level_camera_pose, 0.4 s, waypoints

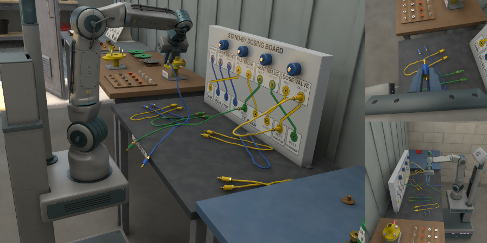R -47 322 1492, -22 79 57, 94 1 35, 14. Base. Camera 604, 2 37 93, 100 -4 0
R488580623478579557594501535014 B500500500

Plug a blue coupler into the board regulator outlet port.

R500569632497578562600501504000 B499500501
